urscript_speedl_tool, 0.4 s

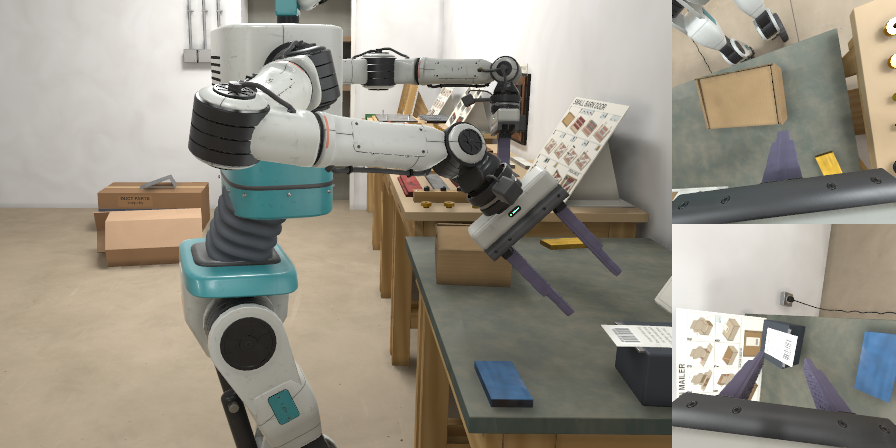R 341 300 903, 71 70 -5, -70 71 5, 70. L 381 284 1572, -2 98 -21, 10 21 97, 0. Base. Camera 1225, 0 23 97, 100 0 0

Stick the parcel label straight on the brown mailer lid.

speedl(in_tool([-0.001, 0.004, 0.109, -0.02, 0.02, 0.02]), a=5) # right
rq_move(115) # right
speedl(in_tool([0.000, 0.000, 0.000, 0.00, 0.00, 0.00]), a=5) # left
rq_move(255) # left
set_base([0.000, 0.000, 0.000])
